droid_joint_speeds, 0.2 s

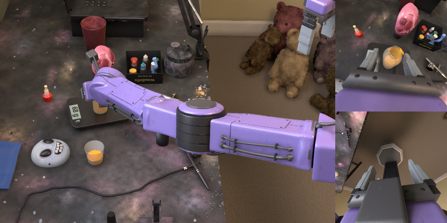R joints 135 37 73 122 96 99 -134, 350 -80 323, 0 0 -100, 0 -100 0, 94. L joints 80 27 72 40 125 30 -47, 786 235 84, 65 -37 -67, -49 -87 1, 68. Torso joints 723. Camera -109 934 1027, 50 -55 -67, -72 -69 3

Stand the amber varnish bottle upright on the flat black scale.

[0.00, 0.01, 0.00, 0.00, 0.00, 0.00, -0.01, 0.00, 0.62, 0.58, -0.49, 1.05, -0.26, -0.18, 0.73, 0.27, -0.001]
